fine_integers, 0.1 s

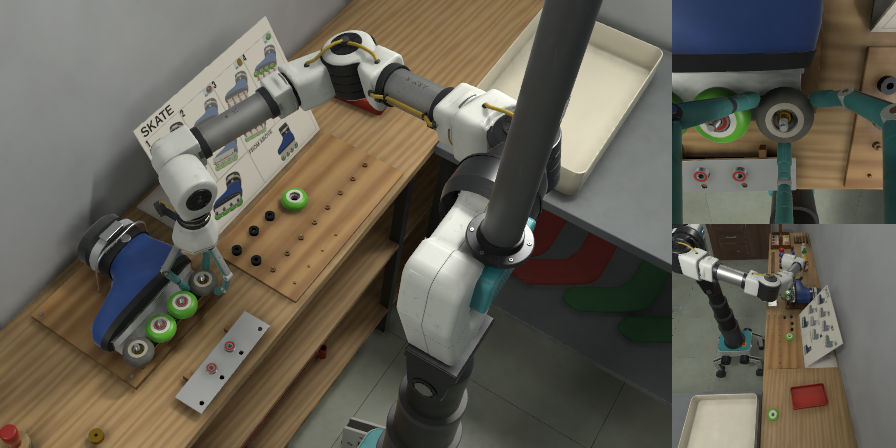R 497 26 69, 0 0 -100, -51 -86 0, 55, tips 0 -33 200, 29 17 200, -30 18 200. Base. Camera -178 689 1487, 30 -52 -80, -84 -55 4
49742,2597,6893,-30261,8284,-23,5471,0,-3269,20000,2946,1725,19970,-2962,1756,19969,0,0,0

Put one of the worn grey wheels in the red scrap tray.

49744,2589,6901,-30263,8285,-25,3843,0,-2484,19747,1902,1076,19668,-1916,1106,19667,0,1,0
